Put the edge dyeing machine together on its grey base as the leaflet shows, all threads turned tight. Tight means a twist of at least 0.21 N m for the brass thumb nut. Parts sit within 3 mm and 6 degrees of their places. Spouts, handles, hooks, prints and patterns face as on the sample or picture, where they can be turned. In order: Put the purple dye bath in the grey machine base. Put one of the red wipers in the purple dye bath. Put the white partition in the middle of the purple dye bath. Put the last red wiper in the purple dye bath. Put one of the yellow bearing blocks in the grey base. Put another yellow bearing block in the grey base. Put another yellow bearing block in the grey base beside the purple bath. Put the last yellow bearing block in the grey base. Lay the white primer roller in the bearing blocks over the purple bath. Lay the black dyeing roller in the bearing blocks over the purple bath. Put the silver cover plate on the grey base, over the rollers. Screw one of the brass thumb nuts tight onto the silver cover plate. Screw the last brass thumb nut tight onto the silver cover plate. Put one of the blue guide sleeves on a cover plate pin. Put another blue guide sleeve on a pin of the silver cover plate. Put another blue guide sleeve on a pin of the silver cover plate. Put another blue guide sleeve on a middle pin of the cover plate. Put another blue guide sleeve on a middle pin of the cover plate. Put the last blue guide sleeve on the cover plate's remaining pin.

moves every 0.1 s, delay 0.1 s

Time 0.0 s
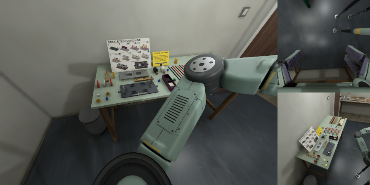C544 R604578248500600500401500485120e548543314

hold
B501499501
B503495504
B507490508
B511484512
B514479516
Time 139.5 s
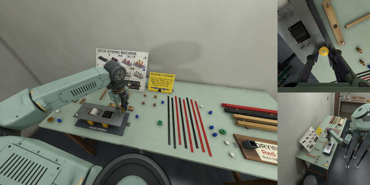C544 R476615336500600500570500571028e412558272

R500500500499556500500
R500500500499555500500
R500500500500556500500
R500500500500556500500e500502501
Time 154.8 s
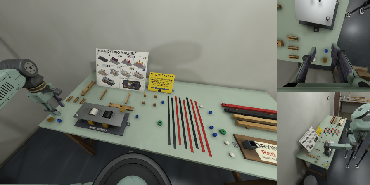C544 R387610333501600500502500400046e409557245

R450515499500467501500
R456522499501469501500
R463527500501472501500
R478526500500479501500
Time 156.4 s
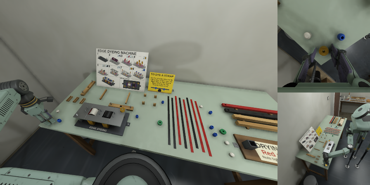C544 R362633332500600500562500422046e407569254

R500500500500500500460
R500500500500500500460
R500500500500500500460
R500500500500500500460
R500500500500500500465
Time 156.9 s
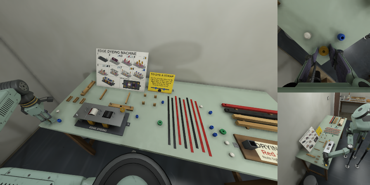C544 R362633332500600500562500422031e407569254

hold
hold
hold
hold
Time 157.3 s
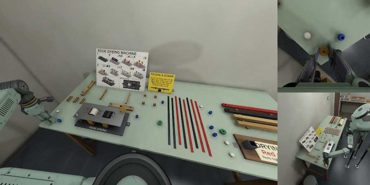C544 R362633332500600500562500422028e407569254

hold
R501490500500496500500
R504480500500491500500
R514472499500481500500
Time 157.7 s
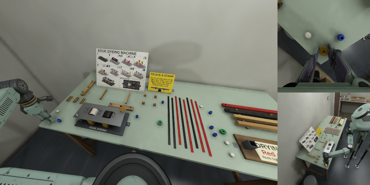C544 R363631332500600500565500424028e407569253

R525471498500471500500
R533472498500466500500
R537473498500463499500
R538475498500464499500e507475487
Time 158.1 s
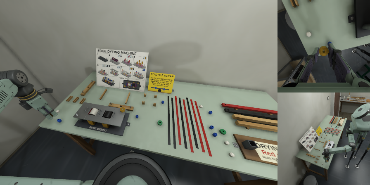C544 R374619331499600500591501458028e408560248

R538476498500463499500e509472488
R539476498500463499500e509475489
R539476498500463499500e505487490
R538476498500463499500e502497492
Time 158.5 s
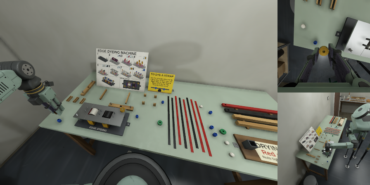C544 R390609330499600500599501511028e412549243

R537476498500463499500e502497494
R537479498500465499500e504491495
R535483498499468499500e502496497
R526493498499476500500e499503499
